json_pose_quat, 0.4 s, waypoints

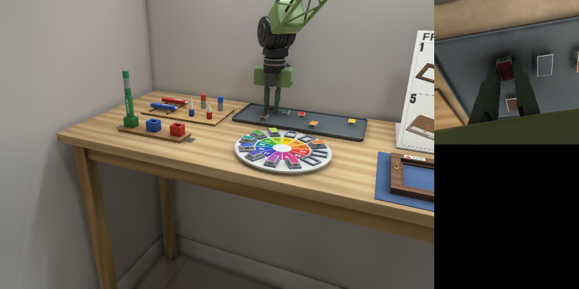R 1102 50 8, 0 0 -100, -53 -85 0, 19. Base. Camera 136 429 361, 89 -19 -41, -21 -98 0
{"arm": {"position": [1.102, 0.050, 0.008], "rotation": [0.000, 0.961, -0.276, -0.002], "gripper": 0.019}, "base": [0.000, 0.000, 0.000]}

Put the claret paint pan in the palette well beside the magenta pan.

{"arm": {"position": [1.102, 0.050, 0.014], "rotation": [0.000, 0.963, -0.268, -0.002], "gripper": 0.012}}
